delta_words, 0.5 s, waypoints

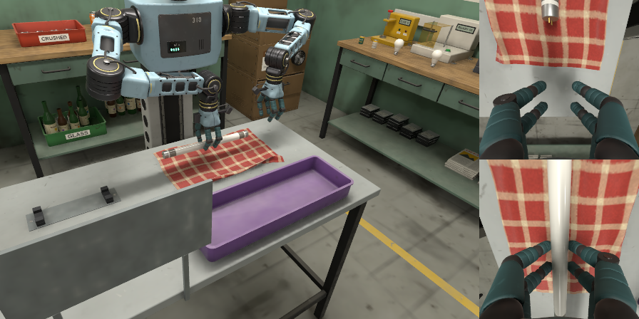R -73 606 981, -1 100 0, 55 0 -84, 21, tips 19 -17 131, 19 20 131, -19 19 131, -19 -18 131. L 152 563 1143, 0 100 0, -55 0 84, 36, tips 18 26 131, 19 -26 131, -19 -26 131, -19 26 131. Base. Camera 673, 4 56 83, 100 -6 0

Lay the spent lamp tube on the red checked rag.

R right 35 down 2 away 28 tipaway 0 close 14t500511496i500483494m500482494r500515494 L right 0 tipaway 0t500500500i500500500m500499500r500500500 B500500500
